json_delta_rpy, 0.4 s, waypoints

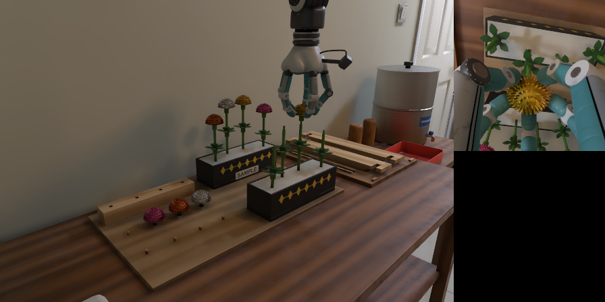R 555 -332 238, 0 0 -100, 90 43 0, 39, tips 0 -28 146, 27 -9 146, 17 23 146, -15 20 145, -27 -9 146. Base. Camera 278 477 441, 49 -80 -34, -86 -51 -2

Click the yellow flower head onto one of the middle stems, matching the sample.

{"arm": {"position": {"x": 0.0, "y": 0.0, "z": -4.0}, "rotation": {"roll": 0.1, "pitch": 0.4, "yaw": 0.5}, "grip": 0.16, "thumb": {"thumb_x": 0.0, "thumb_y": 7.8, "thumb_z": -3.6}, "index": {"index_x": -11.9, "index_y": 3.5, "index_z": -5.2}, "middle": {"middle_x": -5.8, "middle_y": -11.7, "middle_z": -5.2}, "ring": {"ring_x": 2.9, "ring_y": -4.8, "ring_z": -2.3}, "little": {"little_x": 13.3, "little_y": 2.3, "little_z": -5.8}}, "base": {"forward": -0.2, "left": -0.6, "turn_left": 0.0}}
